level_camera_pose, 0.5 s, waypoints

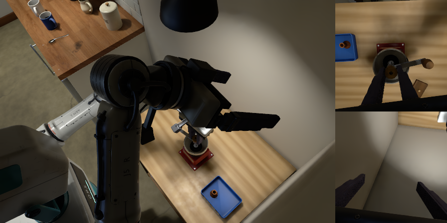R 107 393 258, 74 62 26, -46 18 87, 128. L 22 911 411, 0 100 0, -69 0 72, 29. Base. Camera 1092, -9 85 51, 99 10 0
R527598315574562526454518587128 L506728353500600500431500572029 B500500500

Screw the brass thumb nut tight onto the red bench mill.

R527598314 L506728353500600500512500599000
